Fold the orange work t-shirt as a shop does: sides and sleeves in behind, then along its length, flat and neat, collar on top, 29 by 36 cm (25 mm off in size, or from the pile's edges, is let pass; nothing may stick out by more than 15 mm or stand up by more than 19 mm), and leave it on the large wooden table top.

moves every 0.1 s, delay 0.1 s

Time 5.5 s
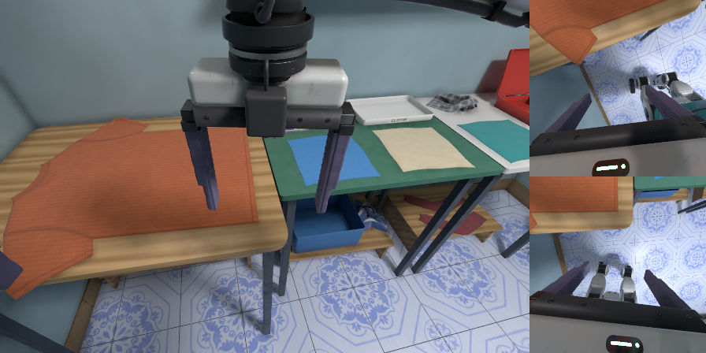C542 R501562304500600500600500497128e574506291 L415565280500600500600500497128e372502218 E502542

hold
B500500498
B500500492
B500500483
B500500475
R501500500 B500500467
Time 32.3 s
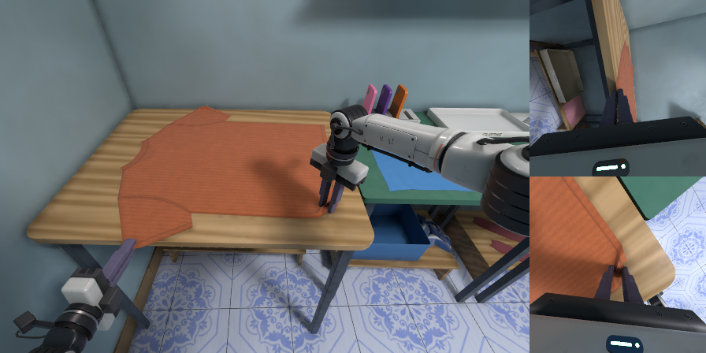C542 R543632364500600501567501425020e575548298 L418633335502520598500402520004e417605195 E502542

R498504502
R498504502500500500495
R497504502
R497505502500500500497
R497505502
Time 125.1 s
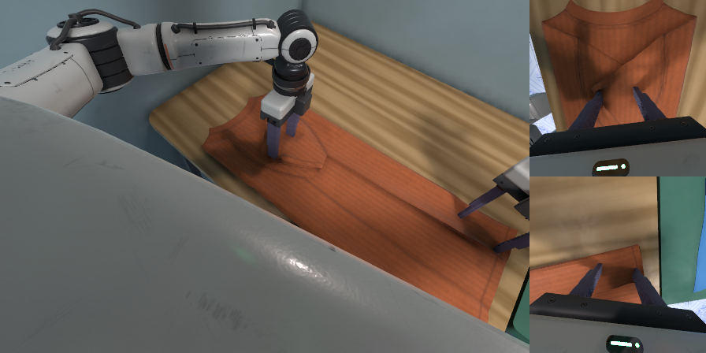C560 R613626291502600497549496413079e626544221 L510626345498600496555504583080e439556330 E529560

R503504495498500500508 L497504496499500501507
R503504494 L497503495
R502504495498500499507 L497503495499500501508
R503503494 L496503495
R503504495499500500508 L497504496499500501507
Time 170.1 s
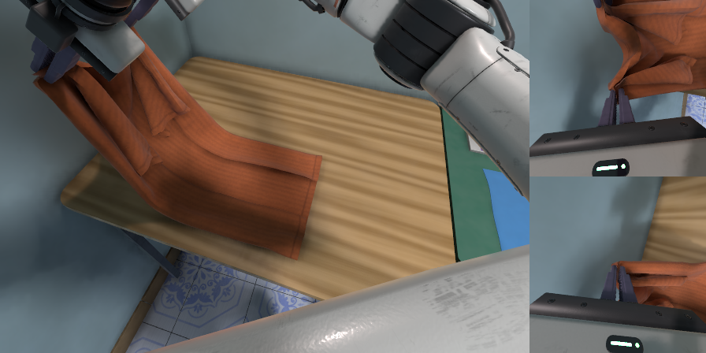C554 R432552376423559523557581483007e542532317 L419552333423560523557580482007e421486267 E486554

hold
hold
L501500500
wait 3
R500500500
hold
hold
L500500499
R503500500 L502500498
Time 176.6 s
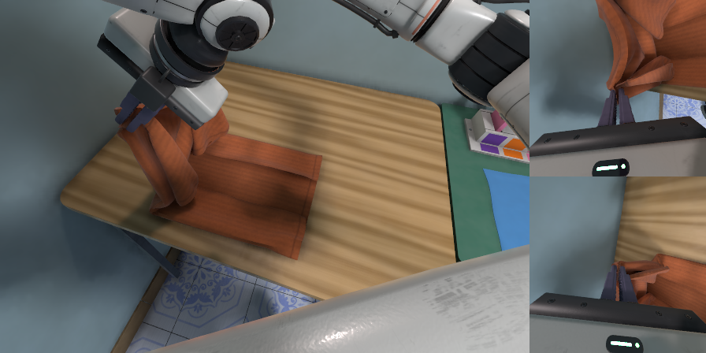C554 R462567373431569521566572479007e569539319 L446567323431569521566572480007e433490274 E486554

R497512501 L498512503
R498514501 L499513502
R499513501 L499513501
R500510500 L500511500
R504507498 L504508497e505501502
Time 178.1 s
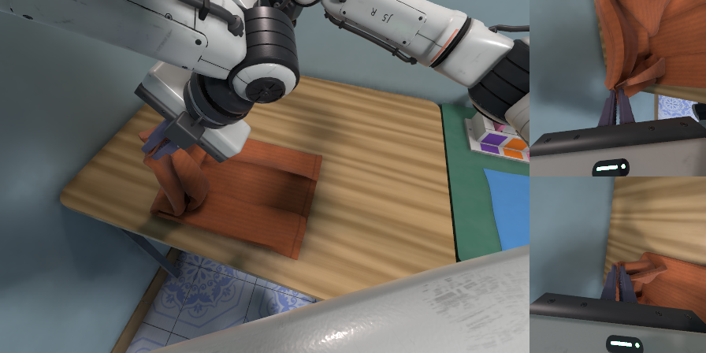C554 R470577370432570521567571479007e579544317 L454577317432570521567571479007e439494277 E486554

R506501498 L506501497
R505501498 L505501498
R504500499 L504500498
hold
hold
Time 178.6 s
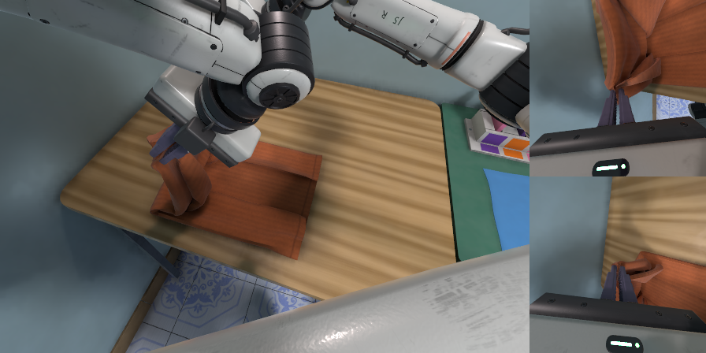C554 R474578369432570521567571479007e582545316 L458578315432571521568571479007e441494278 E486554

R500500500
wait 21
R502502499 L502502499
R504504499 L504504498
R506506498 L506505498
R508507498499500499500 L507506497
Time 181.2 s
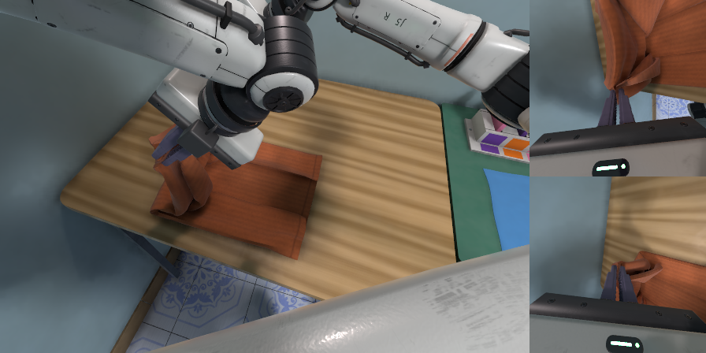C554 R475578369432570521567571479007e583545315 L458578315432571521568571479007e442495278 E486554

R509508498 L508508496
R510509497 L509509496499500499500
R511510496 L510510497
R511510497500500499500 L510510496
R510509497 L510510496
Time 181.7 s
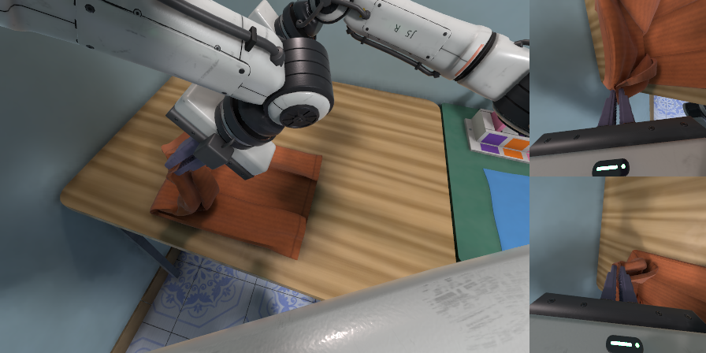C554 R480583367433571520568570478007e588547314 L463583313433571520568570479007e446498280 E486554

R510509497 L510509496500500499500
R509508497 L509508496
R508507498500500499500 L507507497
R506506498 L506506498
R505505499 L504505499
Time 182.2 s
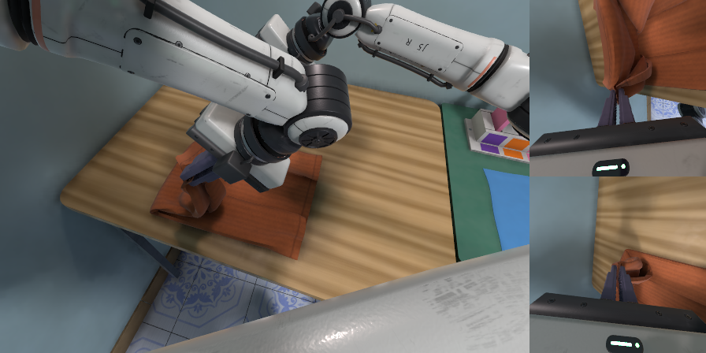C554 R485588366434572520569569479007e592549311 L468588311433572520569570479007e450501281 E486554

L502502499
hold
hold
R500500500 L500500500
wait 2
R498500499 L499500499 B500500499
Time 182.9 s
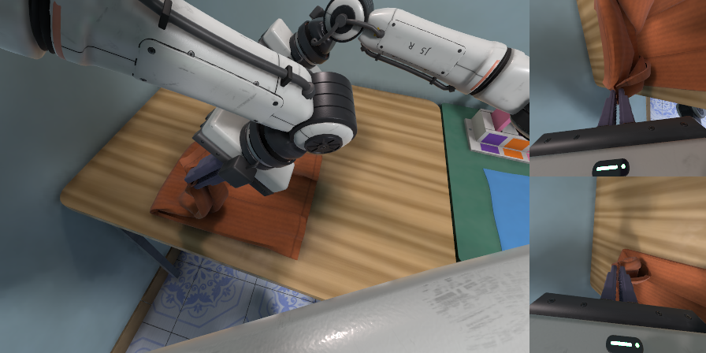C554 R486589366434572520569569479007e593549311 L469589311434572520569569479007e451502281 E486554

R498500499500499500500 L499500499500499500500 B500500497
R498500500e499497501 L498500500 B500500495
R497500500 L498500500 B500500493
R495499500500499500500 L497500499500499500500 B500500492
R493500499 L496500498 B500500491
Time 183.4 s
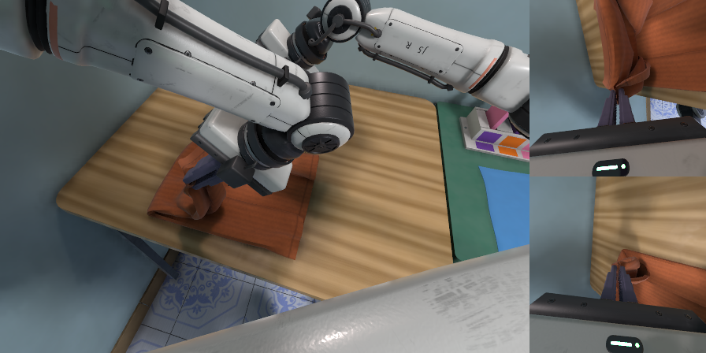C554 R485589365434572519569569479007e592549312 L468589310433572520569569480007e451502281 E486554

R491500499500499500500 L494500498500498500500 B500500489
R490500499500498500500 L493500498500498500500 B500500487
R490500499500498500500 L493500497500498500500 B500500486
R487500498500498500500 L492500496500498500500 B500500485
R486500497500497500500 L491500496500497500500 B500500484
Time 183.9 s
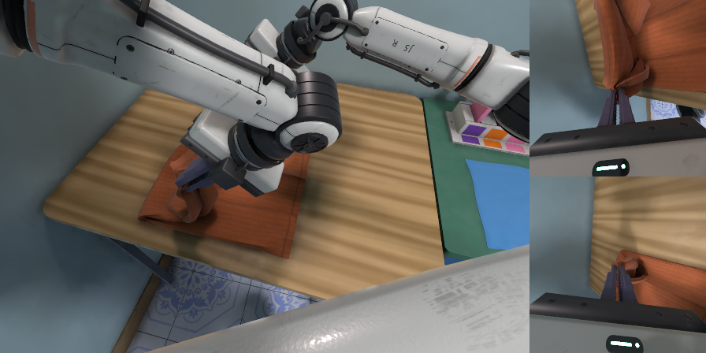C554 R479589365433572517570569482007e588549313 L465589309433572517570569482007e448502281 E486554

R484500497500497500500 L490500496500497500500 B500500482
R483500497500497500500 L489500495500497500500 B500500481
R482500496500497500500 L489500495500496500500 B500500480
R481499496501496500500 L488500494500496500500 B500500480
R480500495501496500500 L487500493499496500500 B500500479
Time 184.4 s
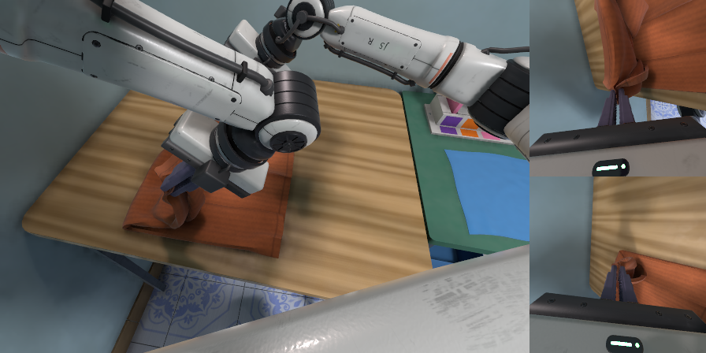C554 R469589363432572512571569487007e579549316 L459589306432572513571569487007e443501281 E486554

R479500494500496500500 L487500493499496500500 B500500478
R479500494500496500500 L487500493500495501500 B500500477
R478500495500496500500 L487500492500495501500 B500500476
R477500494500496500500 L486500492500496500500 B500500476
R477500492500495500500 L485500491500495500500 B500500476
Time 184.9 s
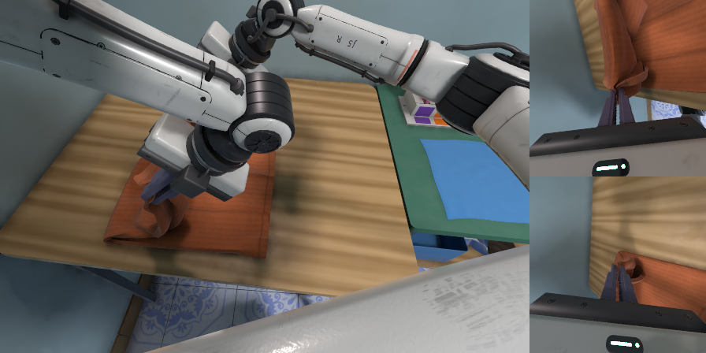C554 R458589359431572507572569492007e569549318 L452589302431572507571570492007e438500280 E486554

R476500491500495500500 L486500491500495500500 B500500476
R476499492500496500500 L486500491500495500500 B500500476
R476499491500496500500 L486500490500495500500 B500500476
R477500490501495500500 L486500489500495500500 B500500476
R477500490501495501500 L486499489500495500500 B500500477
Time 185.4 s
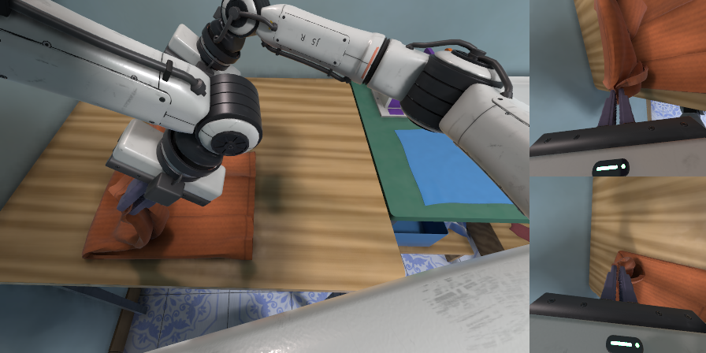C554 R445589354431573501573569498007e557549318 L444589297431572501572569499007e431499278 E486554

R477500490500496501500 L487499490499495500500 B500500477
R477500490500496500500 L487500490499495500500 B500500478
R478500490500495500500 L487500489500496500500 B500500478
R479500489500495500500 L488500489500496500500 B500500479
R481499489500496500500 L489500490500495500500 B500500480
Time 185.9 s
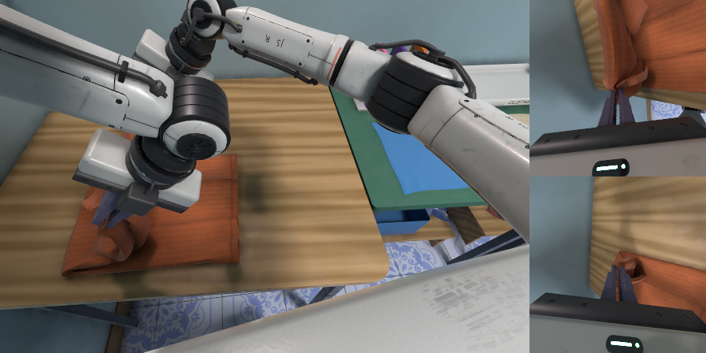C554 R433589348431572494572569505007e545548317 L437589291431572495572569505007e424498276 E486554

R481499489500497500500 L489500490500495500500 B500500481
R481500489500496500500 L489500490500496500500 B500500482
R482500489500496500500 L490500490500497501500e494496496 B500500483
R484500490501497500500 L491500491500496501500e495496496 B500500484
R486500491501497500500 L492500492500496500500 B500500485
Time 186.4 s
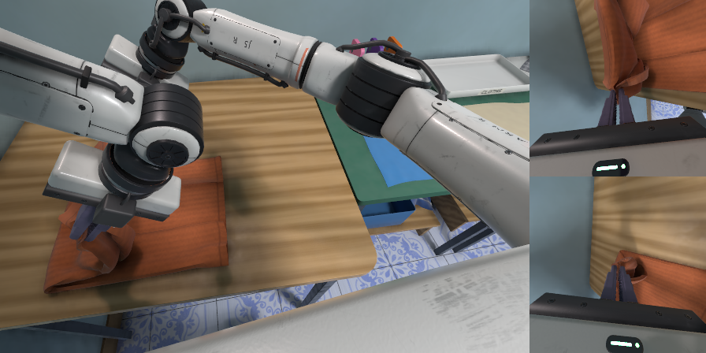C554 R422589342432572489571569511007e535547314 L431589285431572490571570511007e419497274 E486554

R486500492500497500500 L492500492499497500500 B500500487
R486500491500497500500 L493500492499497500500 B500500488
R488500491500497500500 L494500492500497500500 B500500490
R490500493500498500500 L495500493500498500500 B500500491
R491500494500498500500 L495500494500498500500 B500500493
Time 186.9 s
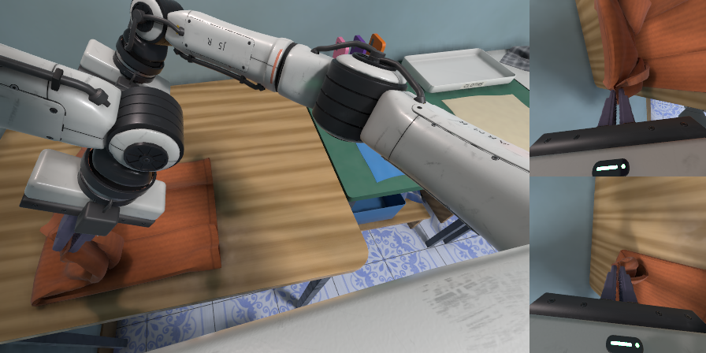C554 R415589337432572485571569515007e527546311 L427589281432572485570570515007e415497272 E486554

R492500495 L496500495500498500500 B500500495
R494500495500499500500 L497500496 B500500496
R496500496500499500500 L497500497500499500500
R496500498500499500500 L498500498
R496500498 L498500498500499500500
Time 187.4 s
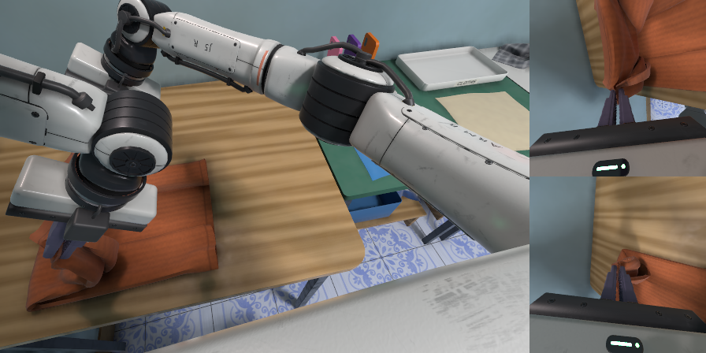C554 R412589335433572484570569517007e523545309 L425589279432572484570570517007e413496271 E486554

R497499498 L498500498
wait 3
R500500500
E507500
E529500
E561500
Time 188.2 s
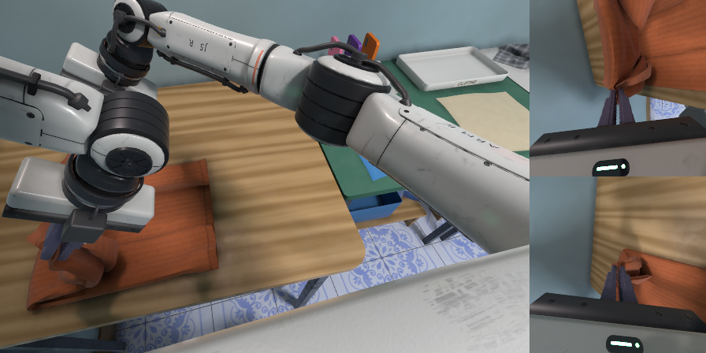C554 R412589334433572484570569517007e522545308 L425589279432572484570570517007e413496271 E486554

E592500
E610500
E610500
E592500
E559500
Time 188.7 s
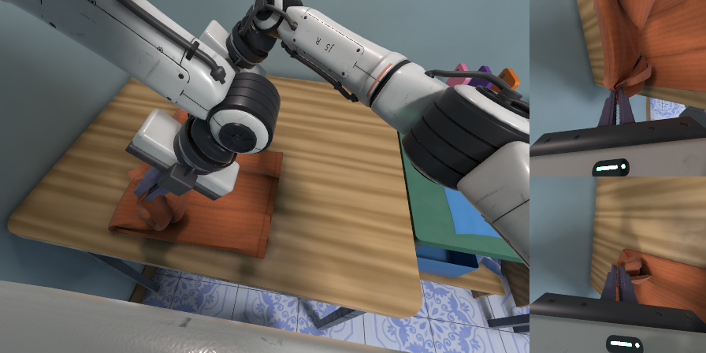C554 R467589364433572515570569484007e554545291 L454589308432572515570570484007e440496306 E512554

hold
hold
hold
hold
hold
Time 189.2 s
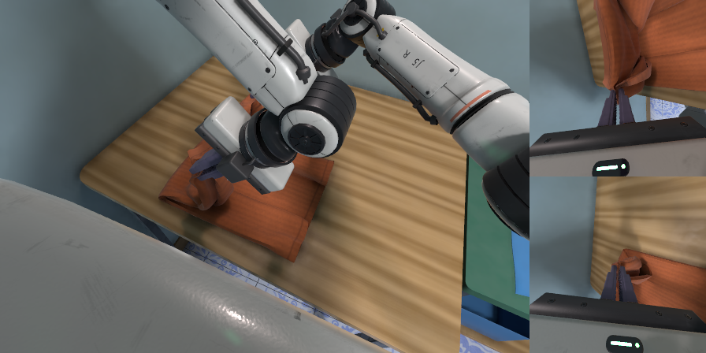C554 R494589368437572529566569470007e565545279 L471589316437572529565570470007e456496317 E524554

hold
R502502499 L502502499
R504505498 L504505498
R506507497500500501500 L506507497
R507509496 L507509496500500501500
R509510496501500501500 L509510495501500501500
R511511496501500501500 L510511495501500501500
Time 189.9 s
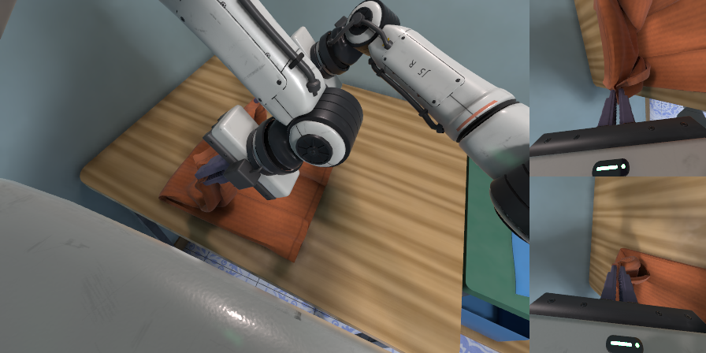C554 R497592366436572529565570470007e570549277 L474593314436571529565570470007e463500318 E524554

R511513494 L511512495
R511514494500500501500 L511514494500500501500
R513515494500500502500 L512515493
R514515494 L514515493501500501500
R514515493501499501500 L514515493501500501500
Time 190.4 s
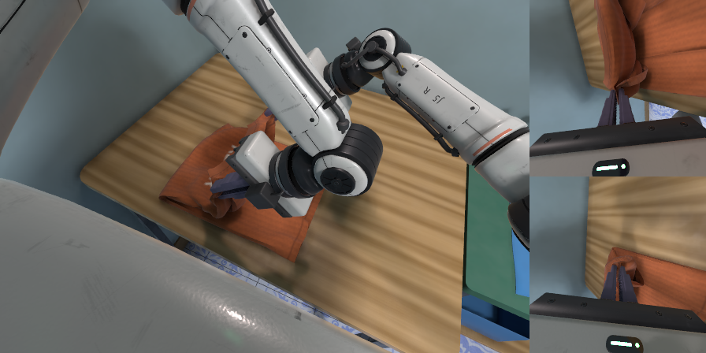C554 R503599364435570530563571470007e576554274 L479599311435570529563572471007e471505317 E524554

R514515493501500501500 L513515493
R514515494501500502500 L513515493500500501500
R513514494 L514514493501500501500
R513514494501500502500 L513513494501500501500
R513513494 L512513494501501502500
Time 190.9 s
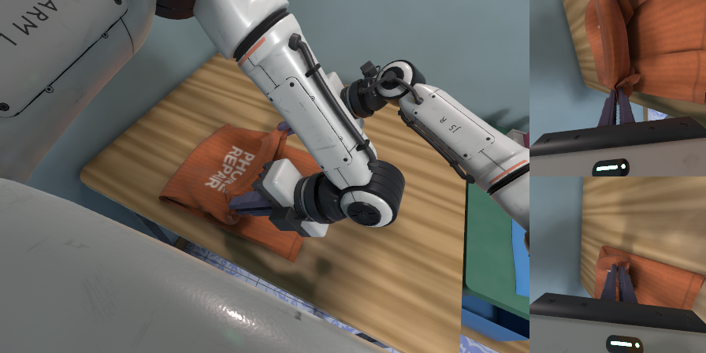C554 R511607360433568530562574472007e583560270 L487607307433568530562574472007e482513315 E524554

R512512495500500501500 L511512494
R510510496500500502500 L510511495500500501500
R509509496 L508509496
R508508496501500501500 L507508496501500501500
R506506497 L506506497
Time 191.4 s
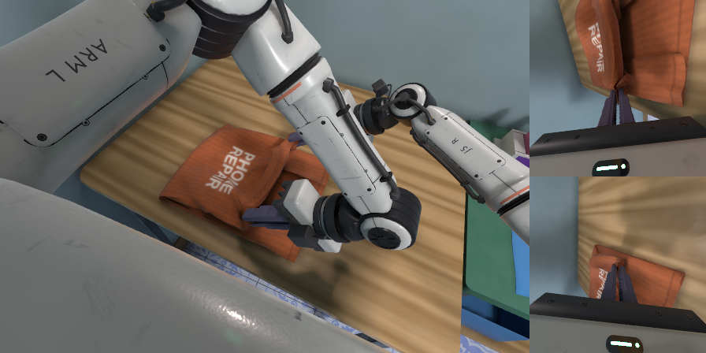C554 R517613358431565531559576472007e587565265 L493613305431565531559576473007e490521312 E524554

R505505498 L505505497
R503503499 L503503499
hold
hold
hold
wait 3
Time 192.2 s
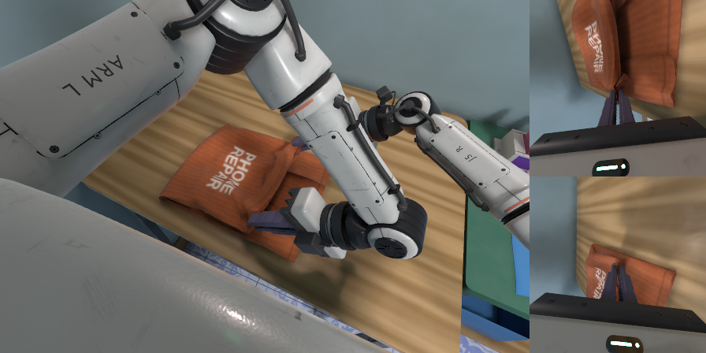C554 R519616357431565532559576473007e589567264 L495616304431565532559576473007e492523310 E524554

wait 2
R501501500500500501500 L501501499500500501500
R502503500 L502503499
R503505499501500501500 L503504498
R504504498 L504505498
R506505498 L505505497500500501500e503512499
R506505498500500501500 L506505497e502515500
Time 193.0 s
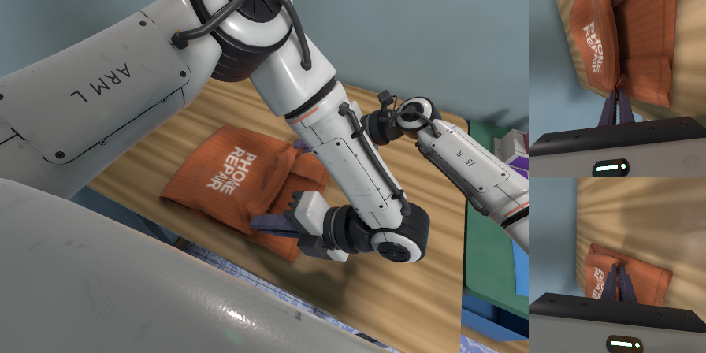C554 R520617356430564532558577474007e589568263 L496617303430564532558577473007e494525309 E524554

R506506497 L506505497501500501500
R507505497501500501500 L506505497
R507504497501500501500 L506504497500500501500
R506503497 L506503498500500501500
R504502498500500501500 L505502497
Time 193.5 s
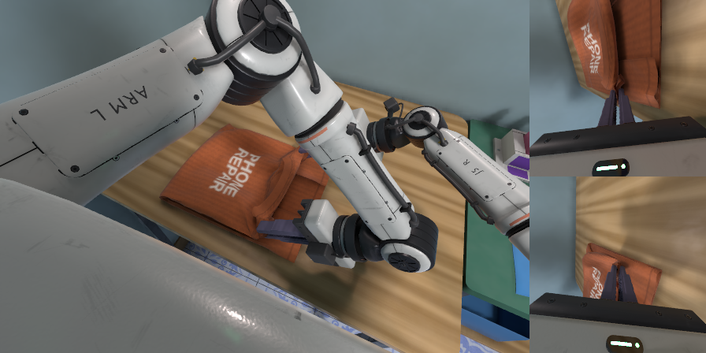C554 R524620355429562533557578474007e591570261 L499620302429562532556578474007e496531308 E524554

R504502498 L504502498
hold
R501500500
hold
hold
L500500500500500500505
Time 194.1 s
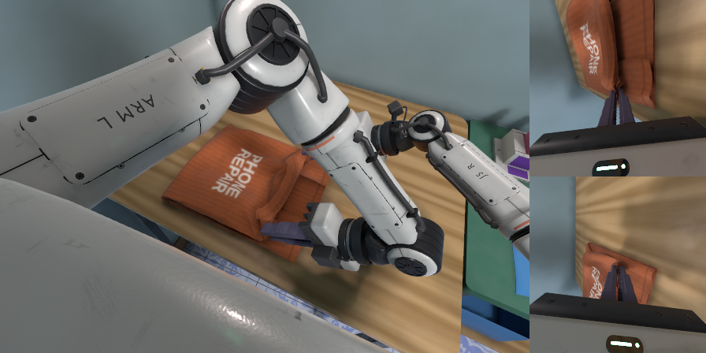C554 R525621354428561532556579474007e592571260 L501621301428562532556579474007e498532307 E524554

L499499500500500500514
L498498500
L498497501500500500523
L498496501
L498495501500500501508
L499495500
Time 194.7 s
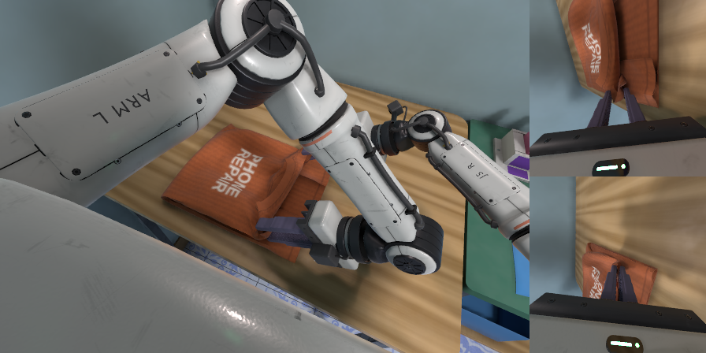C554 R525621354428561532556579474007e592571260 L500619301428562533556579474034e497531307 E524554

L501494500500500500500
L504493499
L506493497
L509492495
L511490495e503500497
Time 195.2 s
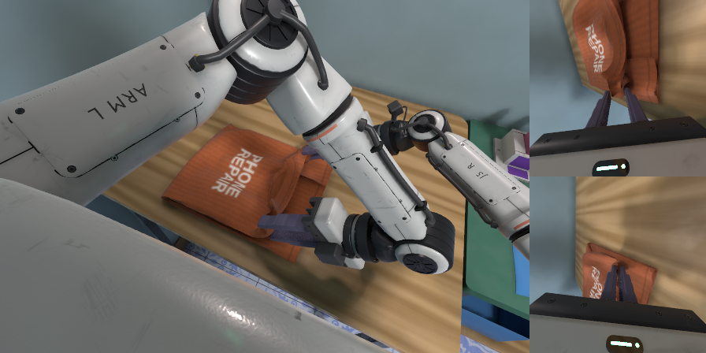C554 R525621354428561532556579474007e592571260 L502615300428561533556579474034e497529307 E524554

L511487495e502500498
L510484495e501500499
L508482496e501498499
L507482497e500498500
L505484498e499498501
